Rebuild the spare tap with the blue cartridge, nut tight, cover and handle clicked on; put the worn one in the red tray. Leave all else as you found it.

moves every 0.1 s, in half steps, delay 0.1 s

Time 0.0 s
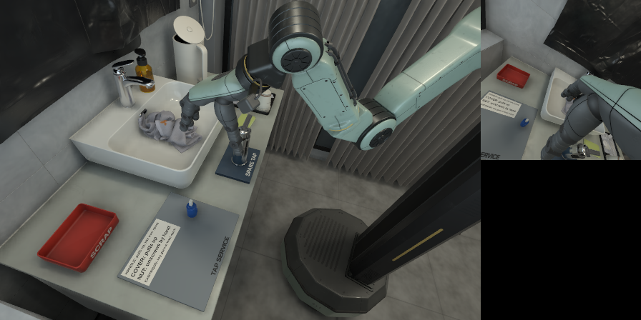C548 R494589347500600500414500552115t519487648i527625649m505626650r484626645e584584361

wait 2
Ri501500500m501500500r500488501
Ri502500500m502500500r500451492
Ri503500500m502500500r502430465
Rm502500500r503441438
Rr504472445
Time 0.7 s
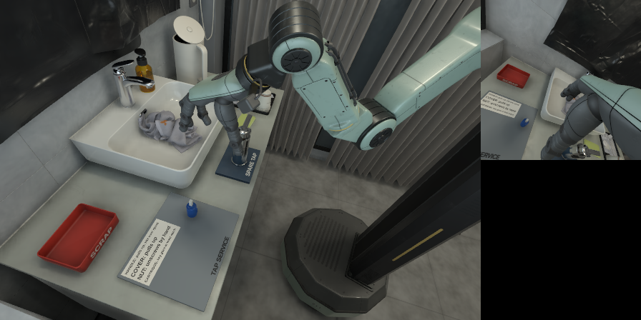C548 R494589347500600500414500552115t519487648i530625649m507626650r484563624e584584361

hold
Rr500500491
Ri500499500
R506500515500498500500t500504501i500494501m500496500
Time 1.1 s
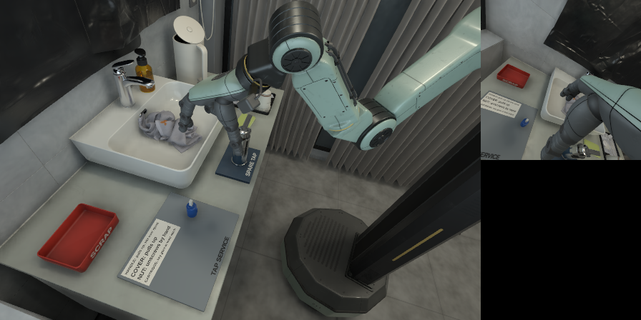C548 R494589347500600500414500552115t519487647i530625649m508626650r487548580e584584361

R515500535500496500500t500507501i500491501m500493500
R525500559500494500500t500510501i500489500m500490500
R532502580500494500500t500510500i500489500m500489500
R538506590500492500500t500510500i500490500m500489500
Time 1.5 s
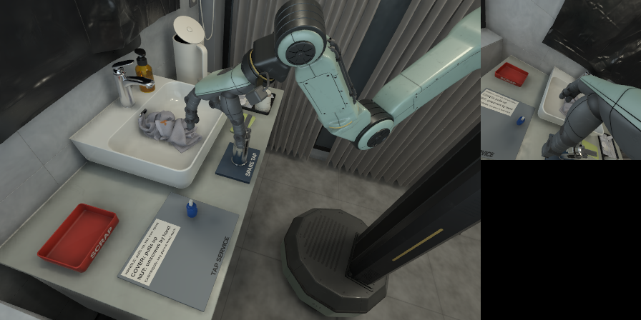C548 R498589356500600500412500548100t520496649i530613650m508617650r487548580e588590368

R539508592500492500500t500510500i500490500m500489500
R538514590499492498500t500511500i500490500m500489500
R538520588501490497500t500511500i500490500m500489500
R535528587502490499500t500511500i500496500m500495500
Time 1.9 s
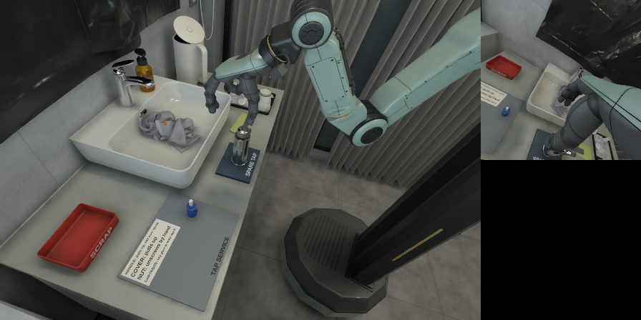C548 R507591376500600499409500542073t520509649i530600650m508603650r487548580e595597380

R534538585500492500500t500503500i500496500m500495500
R533550577500492500500t500503500m500496500
R530562568502492499500t500503500i500497500m500497500r500500499
R522572554502492499500t501517498i500491499m500492498r500500497
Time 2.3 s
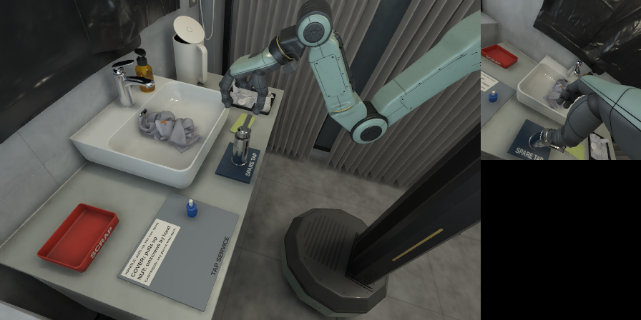C548 R514601395500600500407500536061t520516649i530595650m508596650r487548580e607605389

R514580537500492500500t500501500i501500500m500499500r499500500
R510572522500494500500r500500501
R505554509500496500500
R501532502
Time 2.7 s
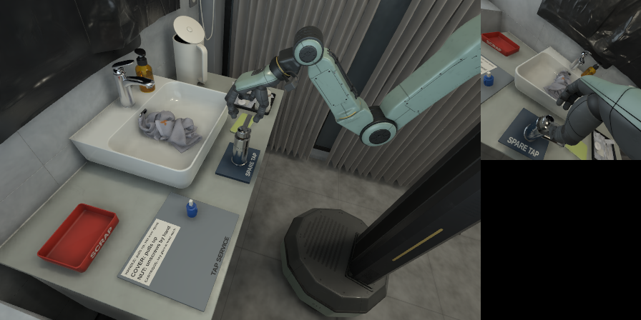C548 R518617402500600500405500530055t520519649i531594650m508594650r486548580e618609392

R500512500
R500502500
hold
Rt500501500i500499500
R500514500t500504500i500496500m500496500
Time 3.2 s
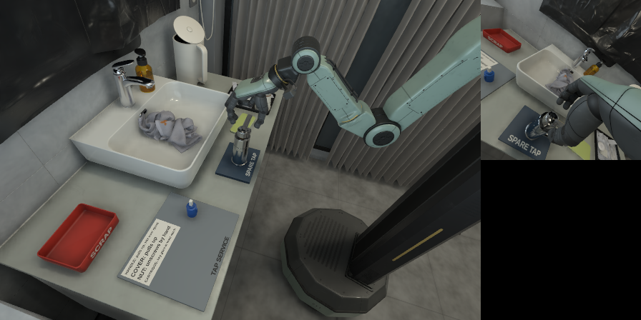C548 R518620402500600500405500530057t520518649i531594650m508594650r487548580e619610392

R499536498t500505500i500495500m500495500
R499546498t500505500i500495500m500495500
R499540498t500504500i500494500m500495500
R500526500t500504500i500494500m500495500
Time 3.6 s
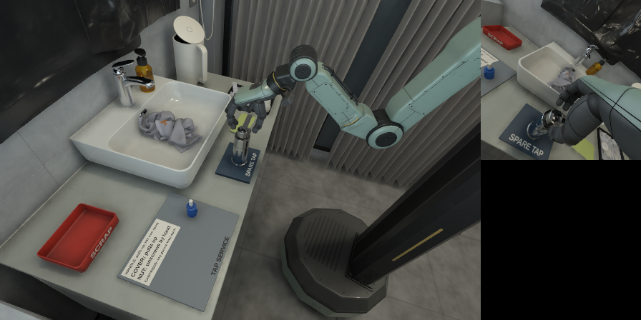C548 R517627402500600500405500530047t520523649i531589650m508589650r487549580e623611391

R500510500t500504500i500494500m500495500
Rt500504500i500494500m500495500
Rt500504500i500494500m500495500
Rt500504500i499499500m500495500
